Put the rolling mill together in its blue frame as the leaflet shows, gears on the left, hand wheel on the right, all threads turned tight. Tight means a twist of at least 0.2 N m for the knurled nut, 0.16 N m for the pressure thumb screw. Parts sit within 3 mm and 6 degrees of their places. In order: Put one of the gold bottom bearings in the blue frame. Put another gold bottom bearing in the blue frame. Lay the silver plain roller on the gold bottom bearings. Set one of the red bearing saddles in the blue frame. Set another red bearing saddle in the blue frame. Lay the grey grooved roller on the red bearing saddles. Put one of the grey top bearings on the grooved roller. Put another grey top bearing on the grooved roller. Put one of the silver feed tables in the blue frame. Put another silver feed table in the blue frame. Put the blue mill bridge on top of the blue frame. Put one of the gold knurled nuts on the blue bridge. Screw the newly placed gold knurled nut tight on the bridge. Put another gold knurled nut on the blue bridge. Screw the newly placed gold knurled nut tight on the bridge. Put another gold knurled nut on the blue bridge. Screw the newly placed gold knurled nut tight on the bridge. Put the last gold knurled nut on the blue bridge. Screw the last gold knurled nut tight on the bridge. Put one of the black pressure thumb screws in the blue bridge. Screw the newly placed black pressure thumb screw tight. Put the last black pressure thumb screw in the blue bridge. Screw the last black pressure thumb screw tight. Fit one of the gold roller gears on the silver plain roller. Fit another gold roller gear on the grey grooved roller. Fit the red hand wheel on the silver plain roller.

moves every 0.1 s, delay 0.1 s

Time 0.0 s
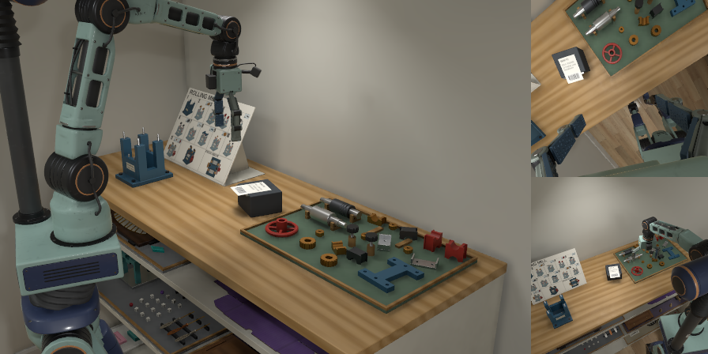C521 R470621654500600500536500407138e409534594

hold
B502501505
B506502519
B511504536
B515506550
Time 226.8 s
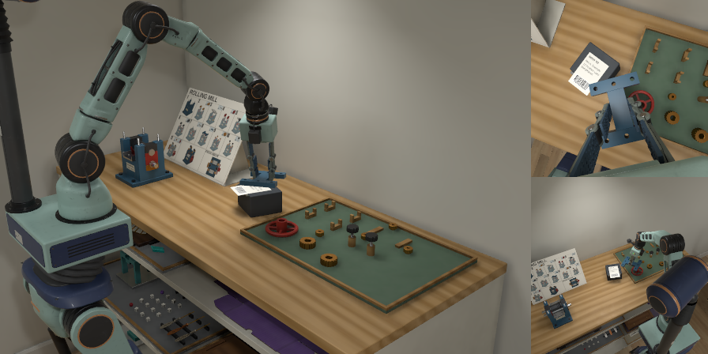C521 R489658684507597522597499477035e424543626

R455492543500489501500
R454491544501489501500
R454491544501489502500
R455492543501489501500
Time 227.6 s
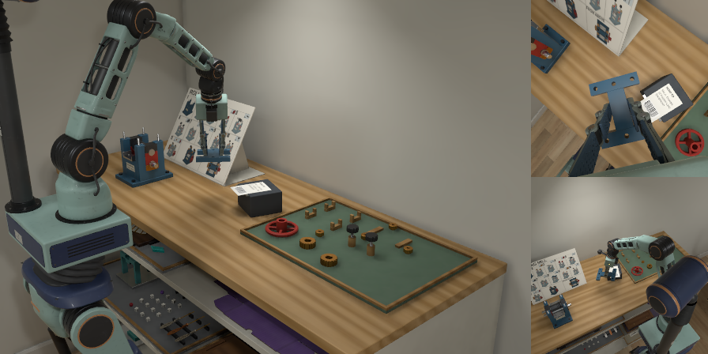C521 R452653720497597523600501509035e415543637

R455492544502489501500
R454491543502489501500
R454491544502489501500
R455491544503489501500
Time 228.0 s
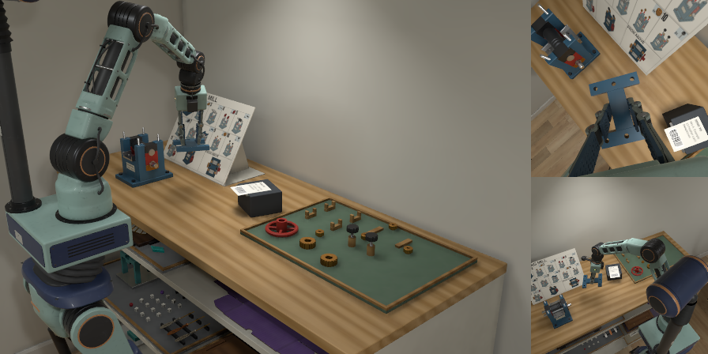C521 R432651739492597524597502526035e413546646

R456492544503489501500
R455492543503489501500
R454491543503489501500
R455491543503489500500
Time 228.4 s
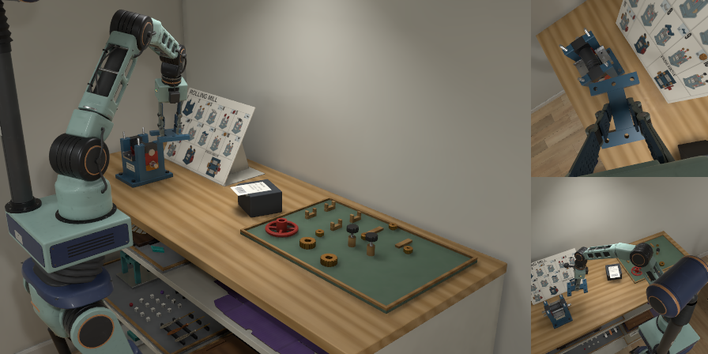C521 R409648761485596524590503544035e409555661

R455491544504489501500
R455492544504490501500
R458492542504490501500
R462496536504491501500
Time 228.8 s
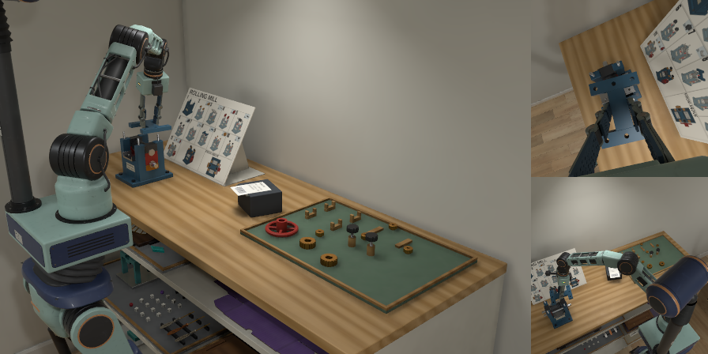C521 R389645780480595525581502558035e402569676

R471501529503493501500
R483506517
R494510507502499500500
R500508502
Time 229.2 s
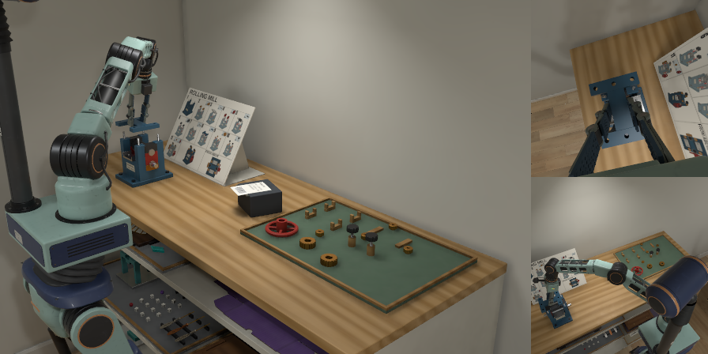C521 R380650789478594525577501564035e398578683

R501503499
R500500499
R500497499
hold
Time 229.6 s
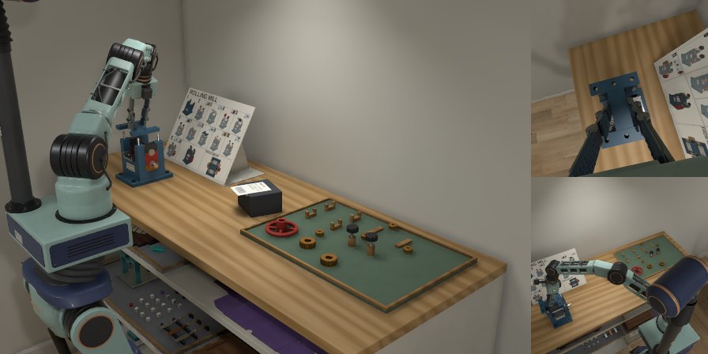C521 R380651789478594526577500564035e398578683

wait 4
R500496499
hold
hold
hold
R503497495
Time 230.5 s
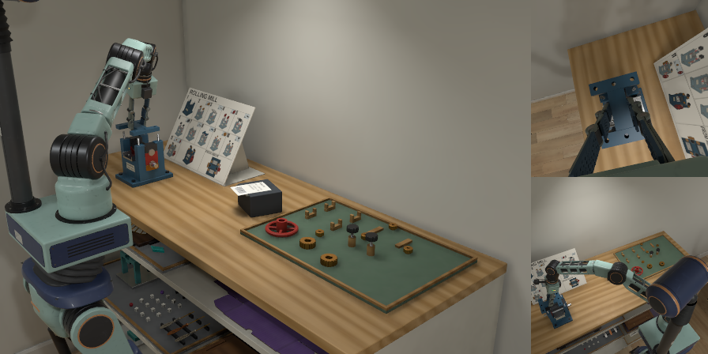C521 R380651789478594526577500564035e398578683

R506498492
R508498491
R508499491500499500500
R505502494
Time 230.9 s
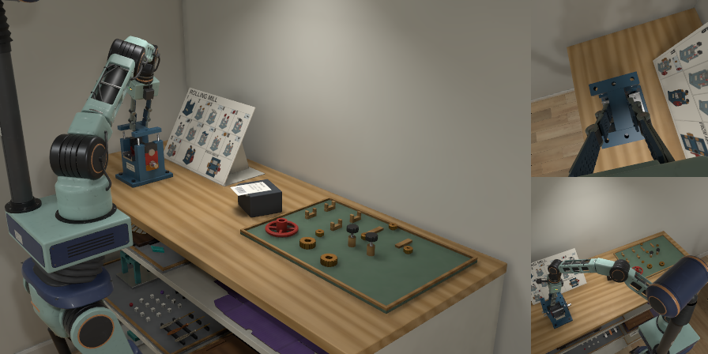C521 R383652786478594526577500564035e401575681

R501504498
R500509499
R500512499
R501510499
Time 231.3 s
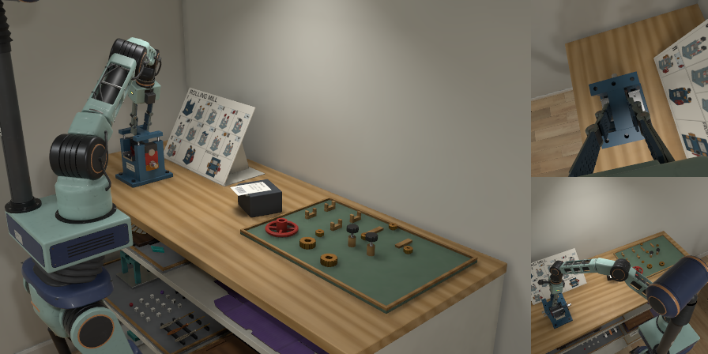C521 R384657786478594526577500564035e401575681

R501507499
R500504499
R500502499
hold
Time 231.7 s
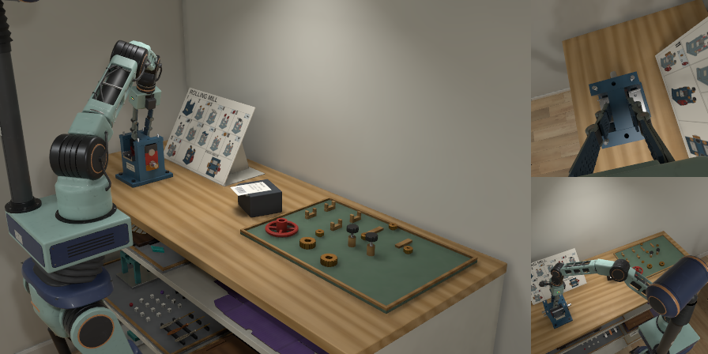C521 R384660786478594526577500564035e401577682

hold
R500497499
hold
hold
hold
R500500500500500500510
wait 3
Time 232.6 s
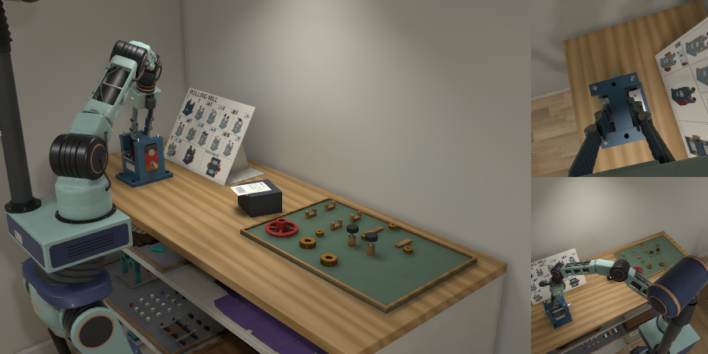C521 R384659786478594526577500564046e401577682

R501498499
R502490497
R507480493500501500500
R515469486499505501500
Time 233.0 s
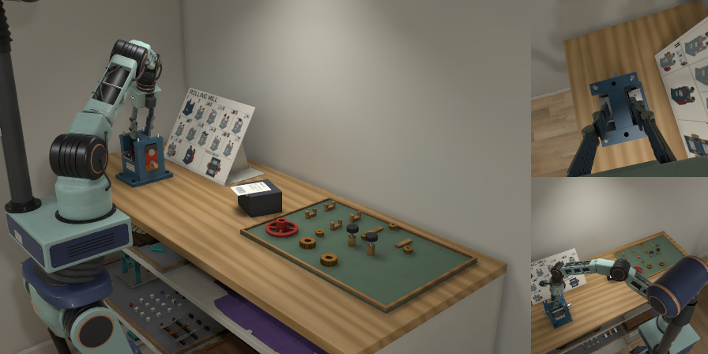C521 R384656785478594526577500564046e402574680

R525465478498512502500
R537474471496521502500
R546487467495528503500
R550499467496532504500
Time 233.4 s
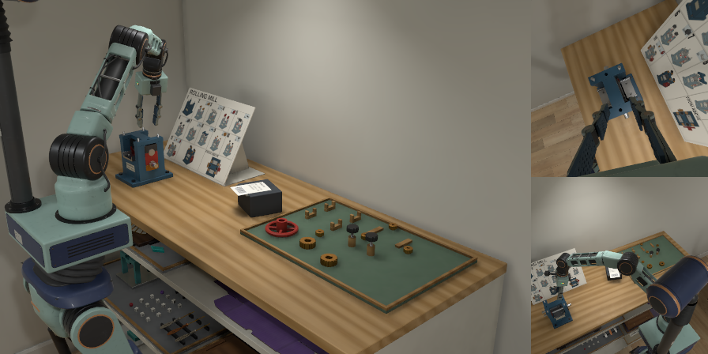C521 R397644774482595527590504543046e406560667

R550507467496534504500
R551510466497535504500
R550510467498535504500
R550509467498535504500
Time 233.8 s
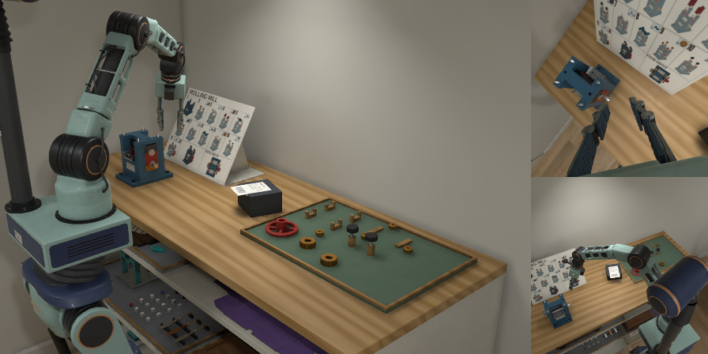C521 R420647760491595531599512492046e408551657

R550509467499535505500
R550510467500535505500
R551510467501535505497
R549509468502534505497
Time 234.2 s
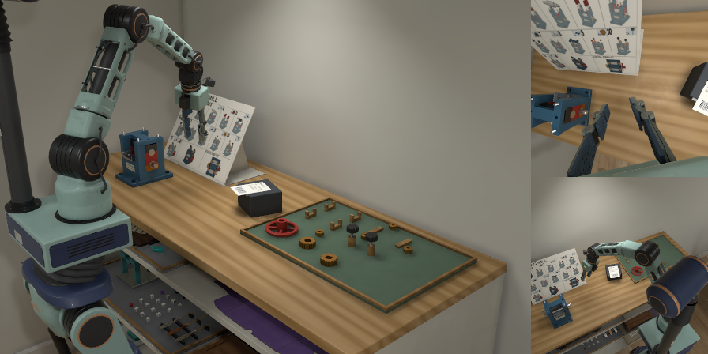C521 R439651747500595532583518448046e409548651

R550509467503534505500
R550509467504534505500
R551510466505535506500
R550510466506535506500
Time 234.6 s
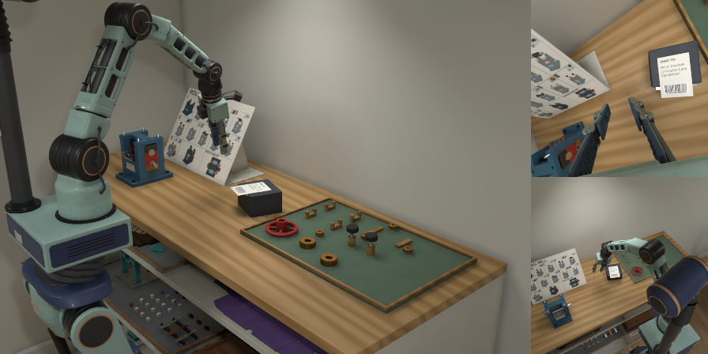C521 R464656731510593535538529412043e413546645

R549509467506533506500
R550509467507533506500
R550510467508534507500
R550510467509533507500
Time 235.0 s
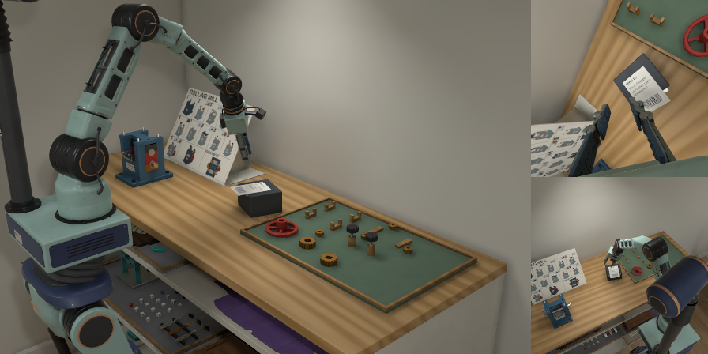C521 R486660716520591537487540409043e419547643

R550510467510533507500
R550509467511532507500
R549509467512532507500
R550509467513532507500
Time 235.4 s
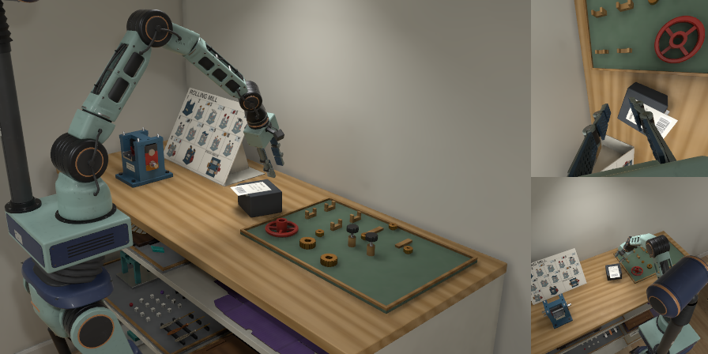C521 R508664702528587540441548435043e429551639

R550510467513532508500
R549510467514531508500
R549510467515531508500
R550509467516531508500
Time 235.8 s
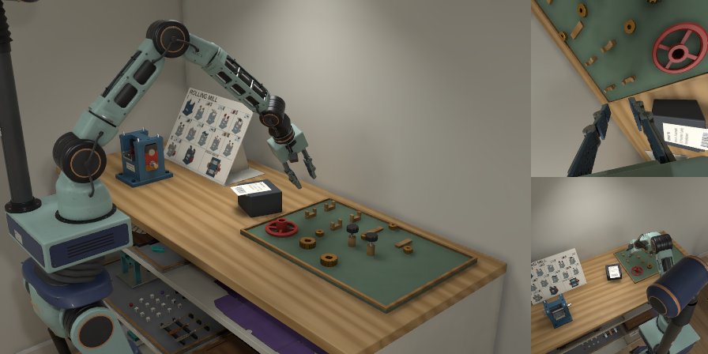C521 R531668687537583542414547482043e441558634

R550509468516530508500
R549509468517529508500
R549509468518529508497
R549509468518528508500
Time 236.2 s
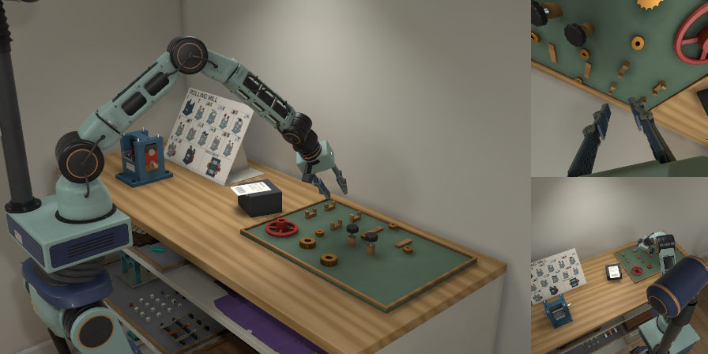C521 R553672672545578544411532534043e453569628

R546509470517526508500
R539507475516522507500
R531505480513517505500
R522503486509512503500
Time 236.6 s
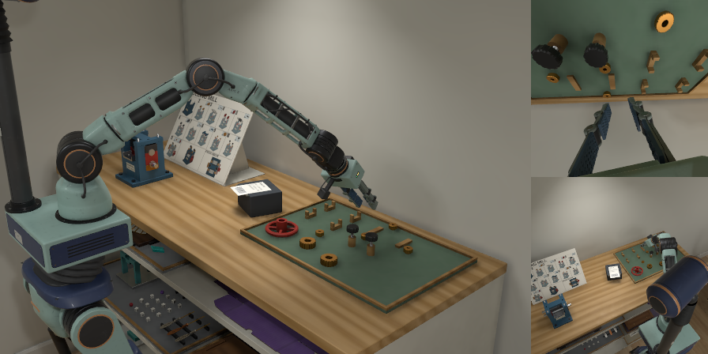C521 R572676660551573545428508569040e462580624

R514502492506508502500
R508502496504505501500
R505501497
hold
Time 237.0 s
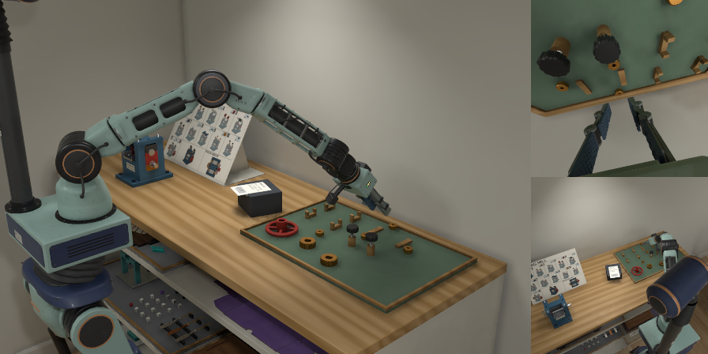C521 R577677657553571545435500576040e464584622

hold
R500499500500501500500
hold
hold
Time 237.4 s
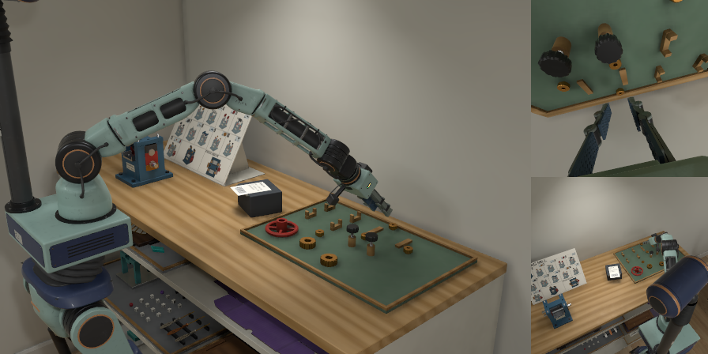C521 R577677656554571545436500577040e464584622

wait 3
R500501501
R500502501
hold
hold
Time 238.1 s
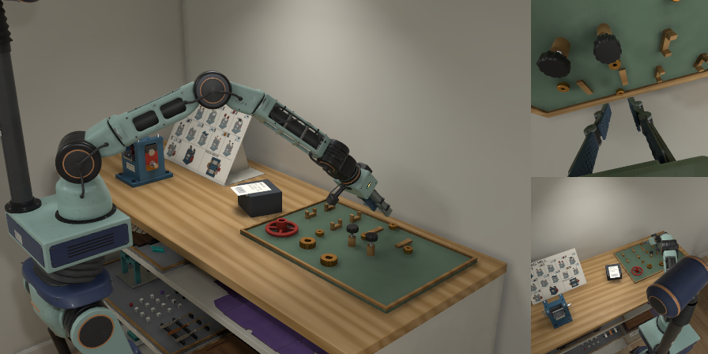C521 R577677656554571545436500577040e464584622

hold
R503504503
R506509507
R512517512500499499500
R516522516
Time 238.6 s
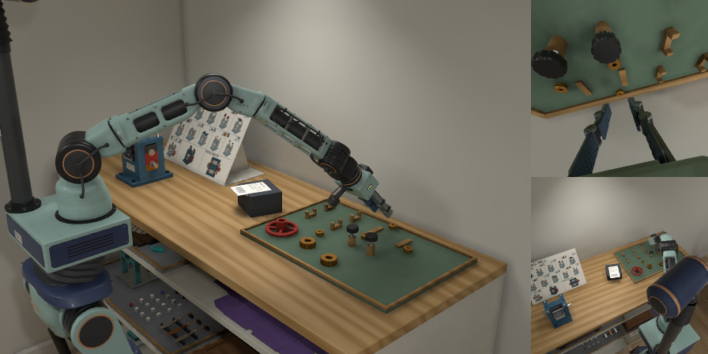C521 R579680658554571545436500577040e466590624

R517523516
R515520515
R514517512
R513516511
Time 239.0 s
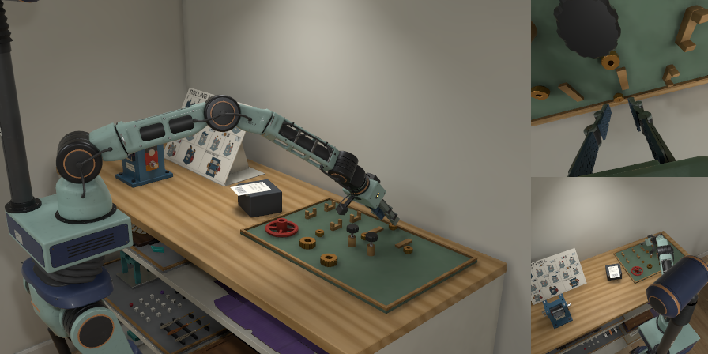C521 R586689664554571545435500576040e469602626

R510512508
R506508506
R503503503
R501501501
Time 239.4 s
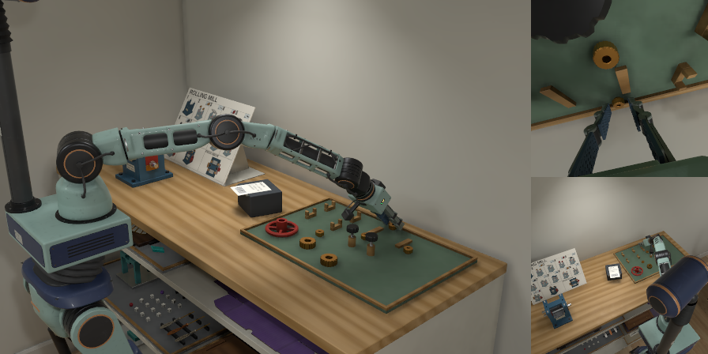C521 R590694668554571545435500576040e470614627

hold
R500500500501500500475
hold
hold
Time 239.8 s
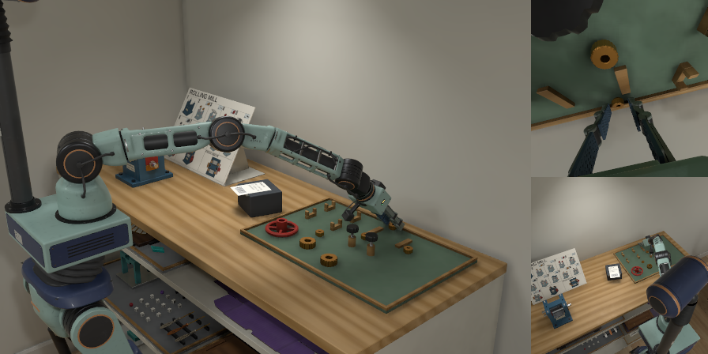C521 R590694668554570546435500576035e470614627

hold
hold
hold
hold
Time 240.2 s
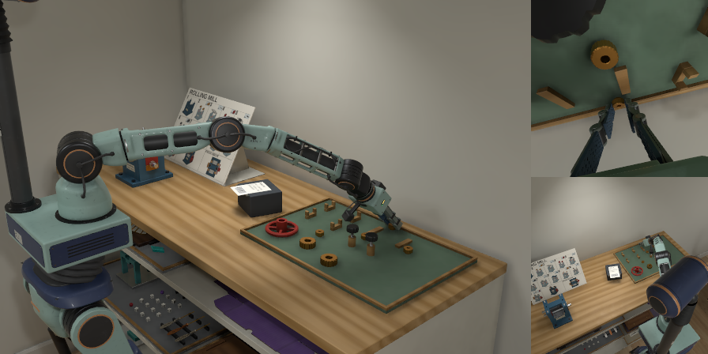C521 R590694668554570546435500576025e470614627

hold
R500493500
R500485500
R499477500
R500473500
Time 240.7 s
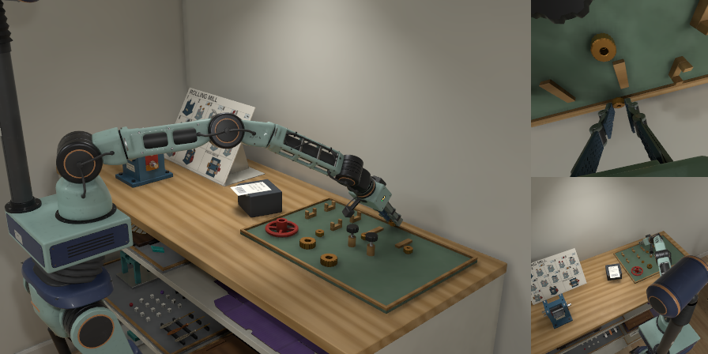C521 R590690668554570546435500576025e470612627

R500477500
R500486500
R500494500
hold
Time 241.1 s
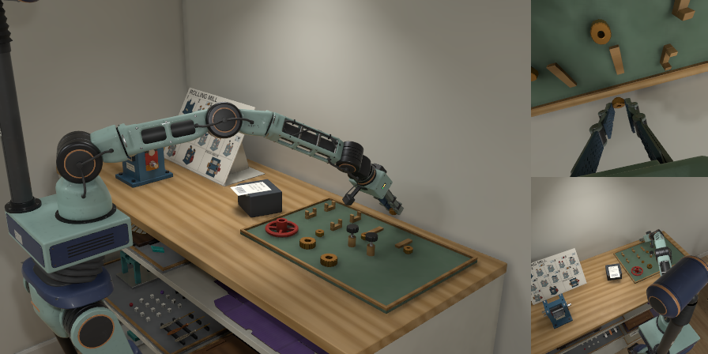C521 R590682668554570546435500576025e469605628

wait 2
B500503500
B500508500
B500515500
B499520500
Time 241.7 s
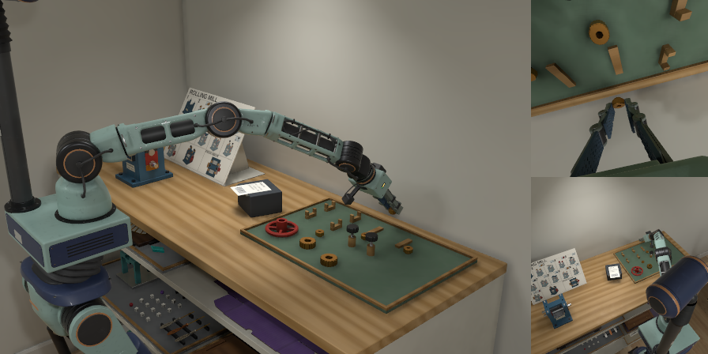C521 R588682670554570546435500576025e467605630

B499525500
B500529500
B500532500
B499533500
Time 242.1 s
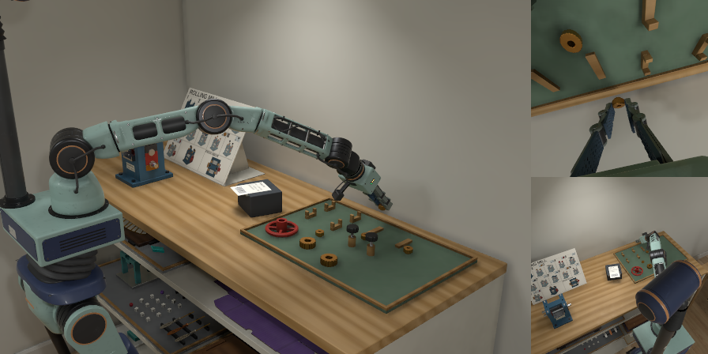C521 R581682679554570546435500576025e459605640

B499534500
B499535500
B499534500
B499532500
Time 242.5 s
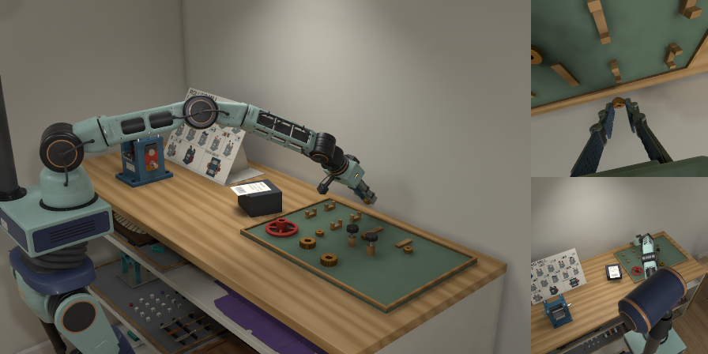C521 R571682691554570546435500576025e449605651

B500529500
B500525500
B500520501
B500515501
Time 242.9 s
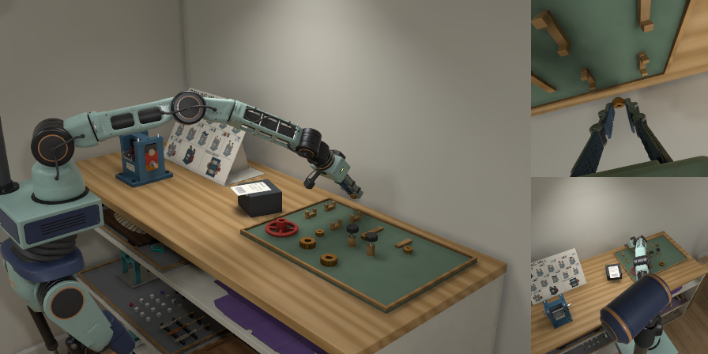C521 R563682700554570546435500576025e442605660

B500509500
hold
hold
hold
